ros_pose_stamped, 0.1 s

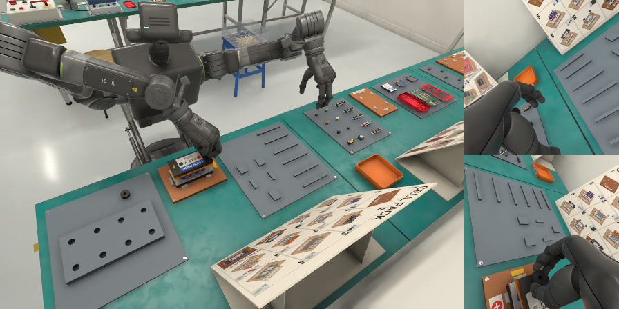R 503 -7 83, 0 0 -100, 71 71 0, 17, tips 15 30 124, 24 61 125, 5 62 125, -9 41 57, -21 40 52. L 503 389 147, 0 -1 -100, -100 -1 0, 74, tips 15 -2 124, 24 -91 126, 7 -91 125, -10 -40 66, -21 -39 59. Base. Camera 960 -217 639, -55 37 -75, 50 86 5
right_pose: {position: {x: 0.5027, y: -0.0074, z: 0.0829}, orientation: {x: -0.383, y: -0.924, z: -0.001, w: 0.003}}
right_gripper: {position: 0.0170}
right_thumb: {thumb_x: 0.0145, thumb_y: 0.0297, thumb_z: 0.1240}
right_index: {index_x: 0.0240, index_y: 0.0612, index_z: 0.1252}
right_middle: {middle_x: 0.0054, middle_y: 0.0621, middle_z: 0.1249}
right_ring: {ring_x: -0.0095, ring_y: 0.0412, ring_z: 0.0572}
right_little: {little_x: -0.0213, little_y: 0.0402, little_z: 0.0518}
left_pose: {position: {x: 0.5033, y: 0.3885, z: 0.1474}, orientation: {x: 0.709, y: -0.705, z: 0.002, w: 0.002}}
left_gripper: {position: 0.0736}
left_thumb: {thumb_x: 0.0149, thumb_y: -0.0022, thumb_z: 0.1242}
left_index: {index_x: 0.0238, index_y: -0.0907, index_z: 0.1255}
left_middle: {middle_x: 0.0065, middle_y: -0.0909, middle_z: 0.1252}
left_ring: {ring_x: -0.0099, ring_y: -0.0401, ring_z: 0.0659}
left_little: {little_x: -0.0215, little_y: -0.0387, little_z: 0.0595}
base: {forward: 0.0000, left: 0.0000, turn_left: 0.000}

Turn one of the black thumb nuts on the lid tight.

right_pose: {position: {x: 0.5036, y: -0.0069, z: 0.0840}, orientation: {x: -0.541, y: -0.841, z: 0.001, w: 0.001}}
right_gripper: {position: 0.0025}
right_thumb: {thumb_x: 0.0173, thumb_y: 0.0463, thumb_z: 0.1188}
right_index: {index_x: 0.0224, index_y: 0.0547, index_z: 0.1227}
right_middle: {middle_x: 0.0054, middle_y: 0.0549, middle_z: 0.1220}
right_ring: {ring_x: -0.0100, ring_y: 0.0417, ring_z: 0.0569}
right_little: {little_x: -0.0210, little_y: 0.0406, little_z: 0.0514}
left_pose: {position: {x: 0.5032, y: 0.3889, z: 0.1471}, orientation: {x: 0.709, y: -0.705, z: 0.002, w: 0.002}}
left_gripper: {position: 0.0735}
left_thumb: {thumb_x: 0.0149, thumb_y: -0.0023, thumb_z: 0.1242}
left_index: {index_x: 0.0238, index_y: -0.0909, index_z: 0.1255}
left_middle: {middle_x: 0.0064, middle_y: -0.0904, middle_z: 0.1252}
left_little: {little_x: -0.0212, little_y: -0.0386, little_z: 0.0595}
base: {forward: 0.0001, left: -0.0001, turn_left: 0.000}
